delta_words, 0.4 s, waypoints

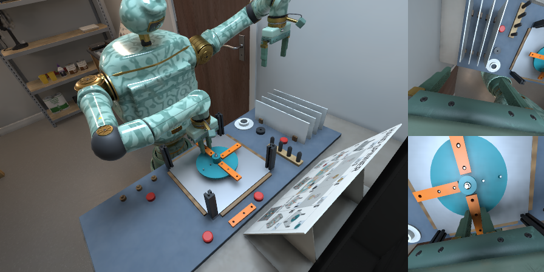R -68 560 583, 0 100 0, -79 0 -61, 21. L 238 343 838, 0 100 0, -78 0 -62, 110. Base. Camera 1452, -9 65 76, 99 13 0

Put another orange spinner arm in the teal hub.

R right 1 down 10 away 1 ccw 1 close 21 B500500500
